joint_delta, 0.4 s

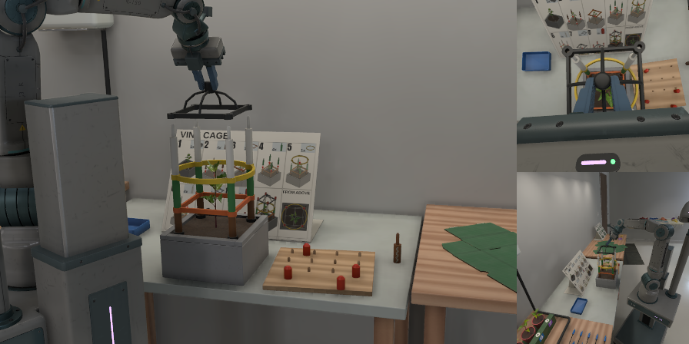R joints 47 -10 -53 102 16 57 -46, 5 -449 1203, 26 -50 -82, -88 -47 1, 22. Torso joints 461. Base. Camera -1140 581 1367, 67 -70 -24, -73 -69 -3

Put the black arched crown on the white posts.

R498500493532511468488479 B500500500
